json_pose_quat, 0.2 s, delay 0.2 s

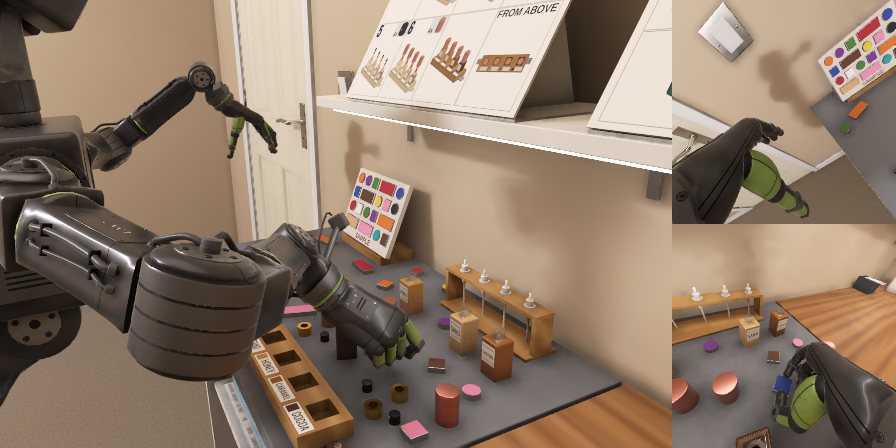R 460 -299 28, 33 23 -91, 57 -82 0, 11, tips 18 28 107, 18 65 108, 6 45 63, -10 41 57, -22 41 52. L 480 448 215, 1 0 -100, -100 0 -1, 96, tips 15 12 123, 21 -106 124, 4 -106 125, -13 -107 122, -28 -104 102. Base. Camera 126 -876 448, 38 87 -31, 91 -42 -4
{"right": {"position": [0.460, -0.299, 0.028], "rotation": [0.063, -0.934, -0.290, -0.197], "gripper": 0.011, "thumb": [0.018, 0.028, 0.107], "index": [0.018, 0.065, 0.108], "middle": [0.006, 0.045, 0.063], "ring": [-0.010, 0.041, 0.057], "little": [-0.022, 0.041, 0.052]}, "left": {"position": [0.480, 0.448, 0.215], "rotation": [0.002, -0.707, 0.708, -0.002], "gripper": 0.096, "thumb": [0.015, 0.012, 0.123], "index": [0.021, -0.106, 0.124], "middle": [0.004, -0.106, 0.125], "ring": [-0.013, -0.107, 0.122], "little": [-0.028, -0.104, 0.102]}, "base": [0.000, 0.000, 0.000]}

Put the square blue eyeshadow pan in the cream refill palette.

{"right": {"position": [0.486, -0.299, 0.068], "rotation": [0.074, -0.924, -0.324, -0.190], "gripper": 0.000, "thumb": [0.018, 0.034, 0.104], "index": [0.019, 0.059, 0.106], "ring": [-0.010, 0.043, 0.056], "little": [-0.021, 0.041, 0.051]}, "left": {"position": [0.480, 0.448, 0.216]}}
